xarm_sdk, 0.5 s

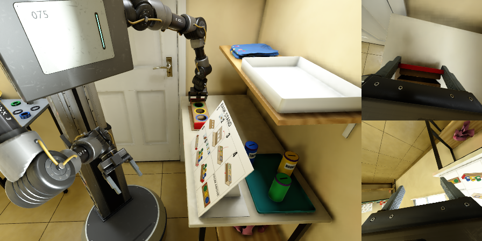R 278 -16 95, 77 5 -64, -7 100 0, 91. L 0 739 45, -32 34 -88, 73 68 -1, 101. Base. Camera 741 -204 700, -57 59 -57, 73 69 -1
right.set_servo_cartesian([277.7, -16.2, 94.7, 179.7, 50.5, -176.4])
right.set_gripper_position(704)
left.set_servo_cartesian([-0.3, 739.1, 44.9, -179.5, -27.8, 132.8])
left.set_gripper_position(784)
base.move(0.0, 0.0, 0.0)

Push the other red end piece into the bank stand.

left.set_servo_cartesian([7.9, 731.5, 38.8, -179.5, -27.7, 133.3])
left.set_gripper_position(850)
base.move(-0.2, 0.0, 0.0)
